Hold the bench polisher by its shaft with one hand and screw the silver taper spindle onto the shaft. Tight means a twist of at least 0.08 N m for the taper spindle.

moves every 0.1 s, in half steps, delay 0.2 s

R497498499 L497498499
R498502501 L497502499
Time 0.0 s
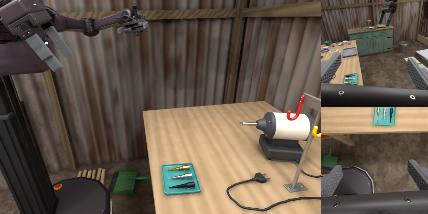C525 R444524365540590516523507403110e348486334 L467513486492507401402516509110e391513574

R497512502e503512498 L498512501e502512499
R497526502e503528498 L497526502e502528499
R497536499e503538498 L497536502e502538499
R497546499e502540499 L497546499e502540499
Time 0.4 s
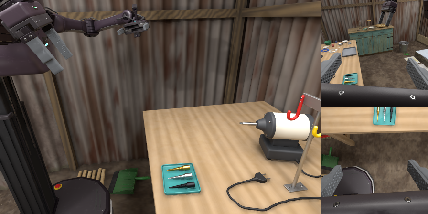C525 R444526366540590517523508403110e348487334 L467515486492507401402516509110e391514574

R497546499e500540500 L497546499e502540499
R498544501e502540499 L498542501e502540499
R498540501e503540498 L497540502e502542499
R497538499e503540498 L496540500e502542499
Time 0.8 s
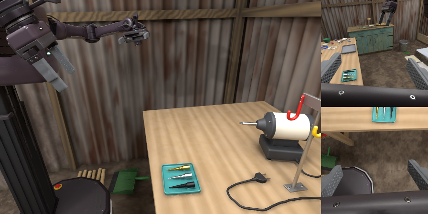C525 R444536365540590517523508403110e348496334 L467525486492507401402516509110e391523574

R497538499e503540498 L497538499e502540499
R497542502e503542498 L497542499e503542498
R497538502e503540498 L498538501e503540498
R497538499e503538498 L498538501e502540499
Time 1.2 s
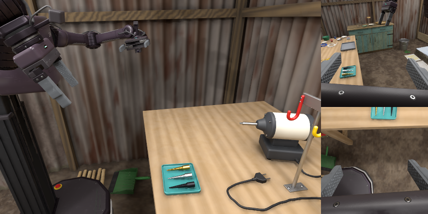C525 R444545365540590517523508403110e348505334 L467534486492507401402516509110e391532574

R497540499e503540498 L498538501e502540499
R498542501e503540498 L497542499e502542499
R498540501e503540498 L497540499e502542499
R497534499e503538498 L496534500e502542499
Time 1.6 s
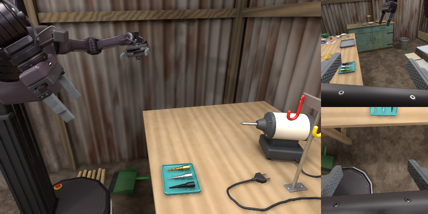C525 R444554365540590517523508403110e348514334 L467543486492507401402516509110e391541574

R497524499e506532499 L497524502e502536499
Re508516498
R498502501 L497502499
hold
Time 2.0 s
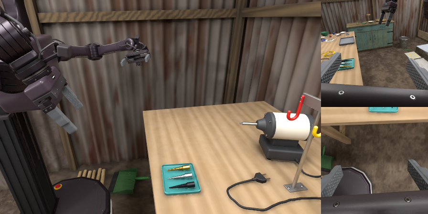C525 R444561365540590516523508403110e348523334 L467550486492507401402516509110e391550574

hold
L498500501
hold
R512508504499502498500e506490499
R532520506500504496460e516478500
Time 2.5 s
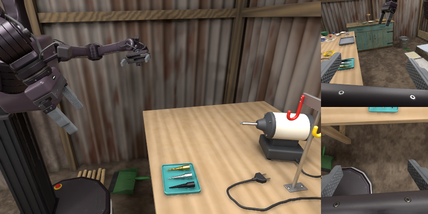C525 R444561365540590517523508403110e349523334 L467550486492507401402516509110e391551574

R556534508499504494460e536480485
R576544510499506491460
R587550512498508489500
R590552513497508488460
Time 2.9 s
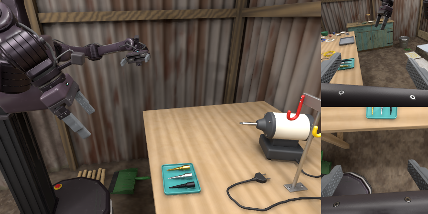C525 R454567367543589515521506402108e352520333 L467550487492507401402516509110e391551574

R587550512497508488460
R587548512497508488460
R587550512497508488473
R587552512498508489500
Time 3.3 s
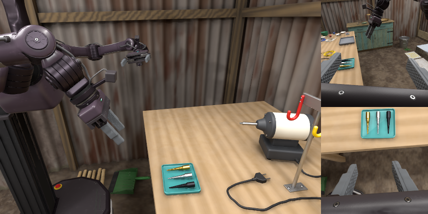C525 R473578369551586511515503401050e371520327 L467550486492507401402516509110e391551574

R587550512498508489500
R588548514497508488500
R583552513498508489500
R575554511499506491500
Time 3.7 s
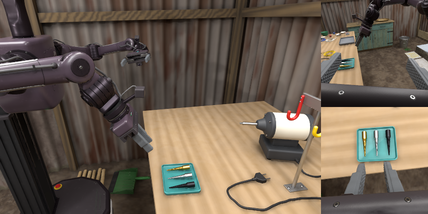C525 R493590372557582507510501400031e390527324 L467550486492507401402516509110e391551574

R561552507499504494500
R544548503
R532538502
R523528503
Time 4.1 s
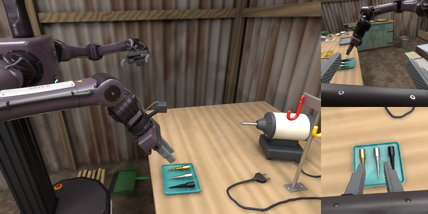C525 R508602374561579504506500400031e405537326 L467550486492507401402516509110e391551574

R513514502
R503504501
hold
hold
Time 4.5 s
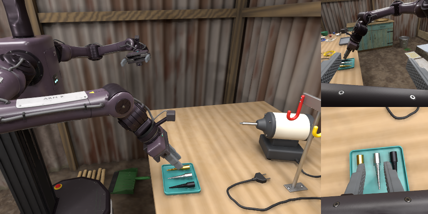C525 R513607374561579504506500400031e410542328 L467550486492507401402516509110e391551574

hold
hold
R497498502
R497496502
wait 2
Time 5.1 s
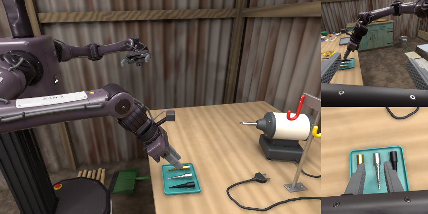C525 R513607374561579504506500400031e410542328 L467550486492507401402516509110e391551574

hold
R506512499
R515524498
R522534498
R527536498
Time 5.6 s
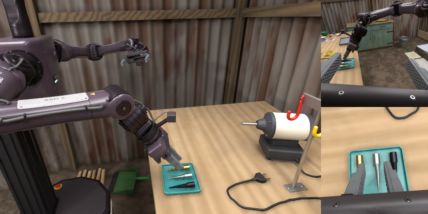C525 R514609374561579503506500400031e410542328 L467550486492507401402516509110e391551574

R523532500
R519526500
R513518502
R508512502
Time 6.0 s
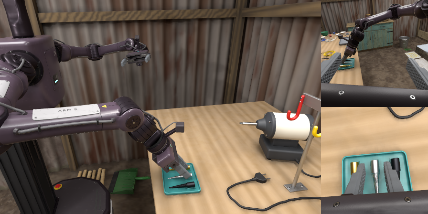C525 R520617373561579504506500400031e414547330 L467550486492507401402516509110e391551574

R503506501
hold
hold
R498496501500500500470
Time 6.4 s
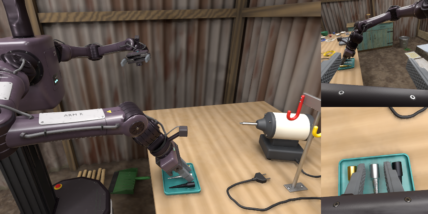C525 R522619373561579504506500400031e416550331 L467550486492507401402516509110e391551574

hold
hold
hold
hold
hold
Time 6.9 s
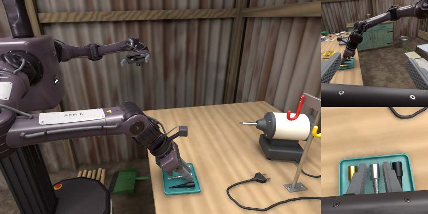C525 R522619373561579504506500400020e416550331 L467550486492507401402516509110e391551574

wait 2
R498476501
R498450501
R497424499
R495410503
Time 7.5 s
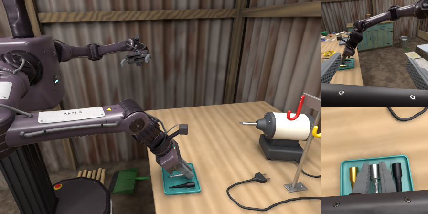C525 R522616373561579504506500400015e416549331 L467550486492507401402516509110e391551574

R485408514
R473416528
R454438544
R442458559
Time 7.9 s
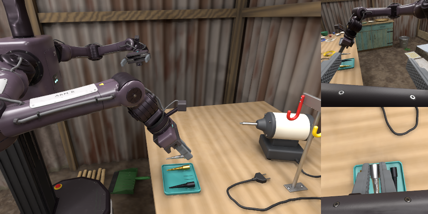C525 R520598375562579504506500400015e416546330 L467550486492507401402516509110e391551574

R435468566
R434472569e520500509
R434476569e527502509
R438476566e535498516
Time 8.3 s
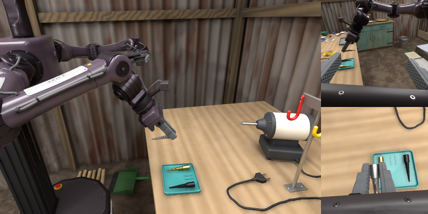C525 R508589388562579504506500400015e416545331 L467550486492507401402516509110e391551574

R449480555e534484517
R461484540e523466511 Le502490499
R465488535e517456508 Le500496500
R468488532e516454511 Le505508497
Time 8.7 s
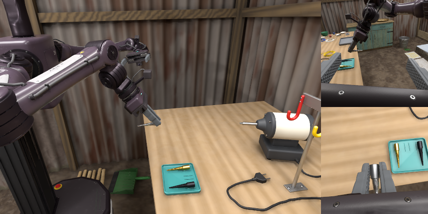C525 R496584401562579504506500400015e422543333 L467550487492507401402516509110e391550574

R468486532e518452515
R468486532e516448514
R476490522e512464512
Re506484506
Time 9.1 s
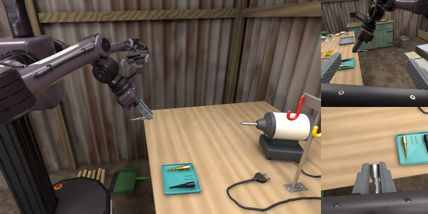C525 R489582408561579504506500400015e425532335 L467550486492507401402516509110e391551574

hold
hold
hold
B503500496
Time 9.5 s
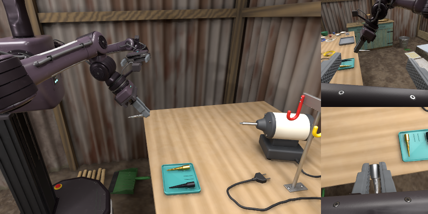C525 R487581409561579504506500400015e426527337 L467550486492507401402516509110e391551574

B509499487
B517497475
B524495463
B532493452
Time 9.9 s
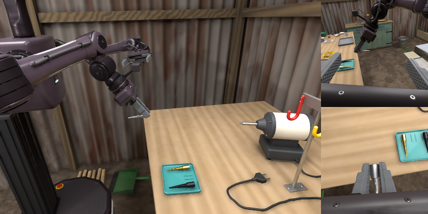C525 R488581406562579502503500400015e426527336 L470550484490507401402517511110e394551573

B538492443
B542491435
B545490430
B548489426
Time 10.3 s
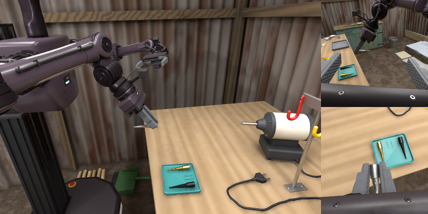C525 R495581386561579492488500401015e423528327 L490551466475507404405516526110e425551566

B550489424
R497498499 B550489423
B548489425
B546490430
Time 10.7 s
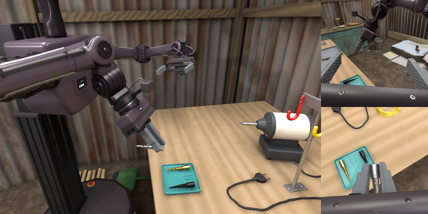C525 R499581355558579479466500406015e415528314 L512550434453507412413516547110e471551547

B542491436
B537492443
B531494452
B524496463
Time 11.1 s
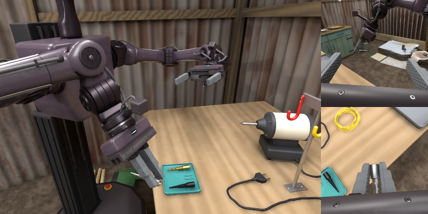C525 R497581326552579467447500415015e406527304 L525551401436507424425516564110e510551520

B516497475
B509498487
hold
hold
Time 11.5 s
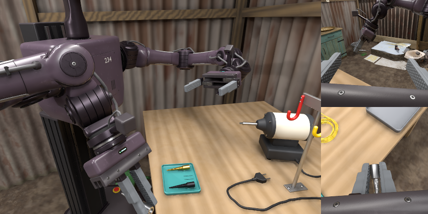C525 R493581313548579462439500421015e399527299 L529551384428507430432516572110e528551501

hold
hold
hold
hold
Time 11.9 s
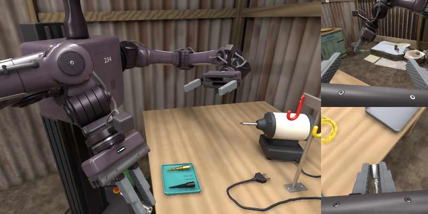C525 R493581313548579462438500421015e399527299 L529550384428507430432516572110e529551500

hold
hold
hold
hold
R510498524503498498500 L498498501533496531500
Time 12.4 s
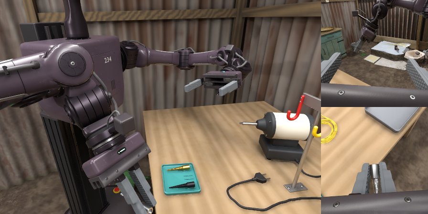C525 R493581313548579462438500421015e399527299 L529550384428507431432516572110e530551500

R525500548508494498500e534470502 L498498501565494564460
R539500572511490498500e554450507 L499500503577492575460
R547498588512488497500e564442512 L499500503579492576460
R550498596514488496500e572450517 L498498504579492576500
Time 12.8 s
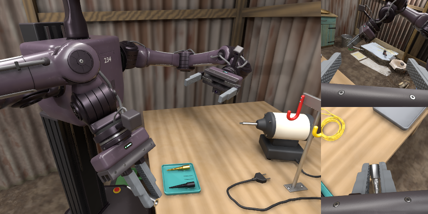C525 R497581319550580467441504420015e403525299 L529550384428507430432473568110e530553498

R550498596514486496500e570468515 L500500504573492570460
R550498596516486495500e573482519 L516506514550492547460
R550498596516488495500e571486520 L536514527529490520467
R550498596516488495500e568486524 L560522545523488507500
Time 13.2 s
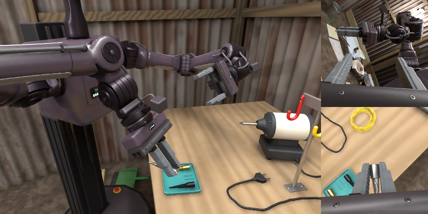C525 R508581340555581480449513415015e418514302 L530551384429508430461413531070e530557495

R550498596514486496500 L576528554526486505500
R549498595514486496500 L580530559528486507500e506428513
R549498595516488495500e567516525 L579532557529486506500e507414507
R548498593516488495500e565520526 L580532559529484506500e506420494
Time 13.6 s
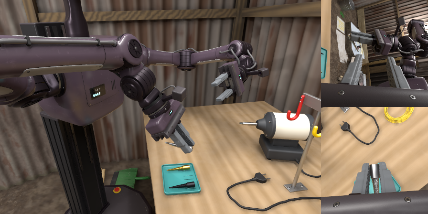C525 R520581361558581494457524413015e433511307 L544556394435516426466406509040e530551498

R548498593516486495500e561514531 L579532557530484507500e510424470
R548496590514486496500 L577532556530486507500e513422452
R545496589514488496500 L576530554528486507500e509430450
R545496589516488495500 L578530555529484506500
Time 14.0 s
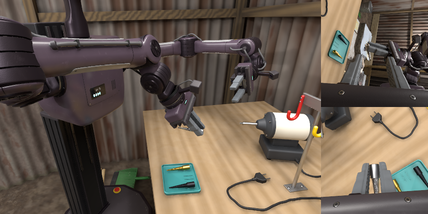C525 R531581382560579509467535412015e447513314 L563564407442529424472405485040e531535498

R546496591516488495500 L578532558529484506500
R548498590514488496500 L579532557529486506500e510492440
R550498589514488496500 L576534554530486507500e511514449
R557508570513490494500 L554546530528488507500e513532459
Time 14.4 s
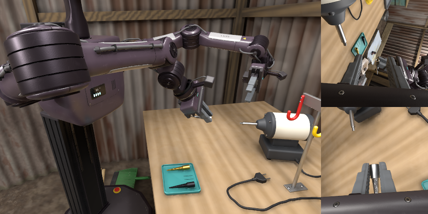C525 R542581402560576523475545414015e460516322 L581571421450543425480410462040e532522488

R563522546509492495500 L526558500522490505500
R560530517505496497500 L498556473514494503500
R552532496 L477540458
R538526489 L472528461
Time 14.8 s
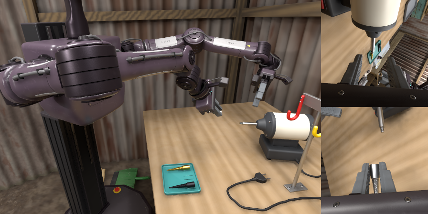C525 R555585417560573533482552417015e469521332 L592581426454554429488417445040e534526480

R524518490 L476518472
R512508493 L484508486
R502502496 L492502495
hold
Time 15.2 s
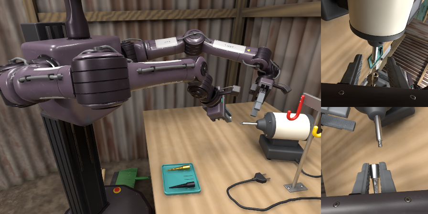C525 R563590415561572533483553417015e473526336 L588587419454554430489418444040e535528480

hold
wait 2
R496496498 L493498500
R495496496 L490496499
hold
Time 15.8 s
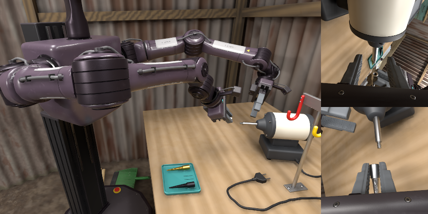C525 R564590415561572533483553417015e473526336 L588587419454554430489418444040e535528480

R496498498
hold
hold
R503502498500498500500 L488506488502498499500
R510504494 L481514477502496499500
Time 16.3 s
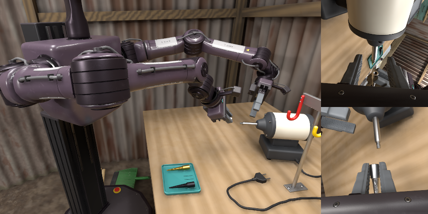C525 R563590414561572533483553417015e472526335 L587587419454554430489418444040e535528481

R514506492500498500500 L476520468499496498500
R516508492500496500500 L475522466499496498500
R515508493 L477520470
R510506494502498499500 L480516475
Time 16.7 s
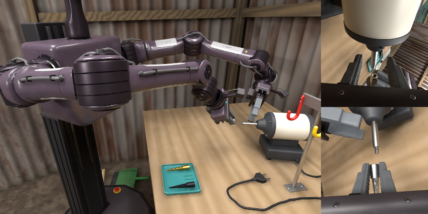C525 R566592413560572534484553417015e473527336 L584591413456555429489418444040e534529484

R507502496 L484510482
R504500495 L487508487
R501500497
hold
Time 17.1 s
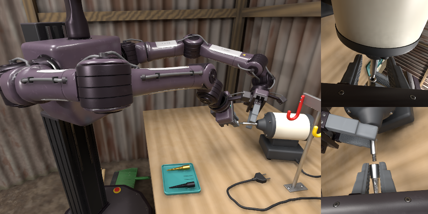C525 R569593412560572536485553417015e474528337 L581594408456555429490418443040e534532486

hold
L496498498500500500460
hold
L494498499
hold
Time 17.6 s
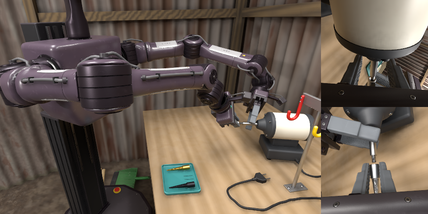C525 R570594412560572536485553417015e474529337 L580595408456555429490418444040e534533486

hold
hold
hold
hold
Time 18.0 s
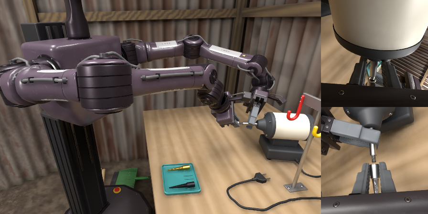C525 R570593412560572536485553417015e474529337 L580595408456555429490418443016e534533486

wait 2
R499496498
R501496497498500501500
R502496499
R502498499e502494508
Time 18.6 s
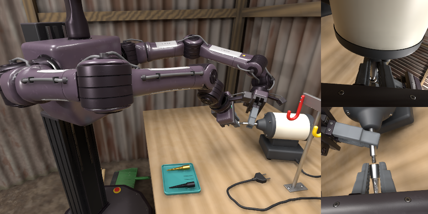C525 R570593412559572535485553417015e474529337 L580595408456555429490418443012e534533486

R503498498
R502498499503500498500
R502498499516500495500
R502498499529500494500
